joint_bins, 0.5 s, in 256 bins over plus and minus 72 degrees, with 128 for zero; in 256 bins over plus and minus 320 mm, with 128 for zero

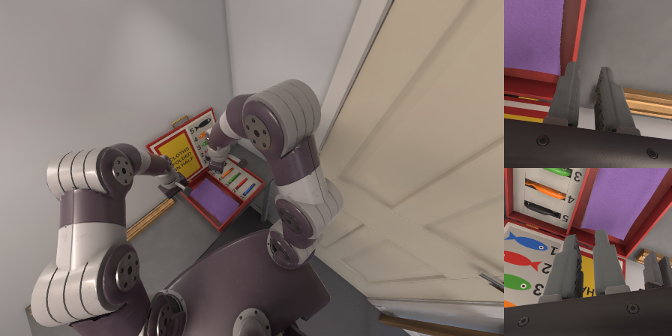R joints -13 5 18 115 -1 26 -38, 427 -108 248, 27 5 -96, -77 62 -18, 16. L joints -16 29 26 91 1 34 37, 454 76 128, 0 -1 -100, -36 93 -1, 19. Torso joints 769. Base. Camera 7 -35 796, 53 -28 -80, -47 -88 0

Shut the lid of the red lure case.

130 127 118 108 144 124 49 44 150 93 135 164 128 120 106 53 128 128 128 128
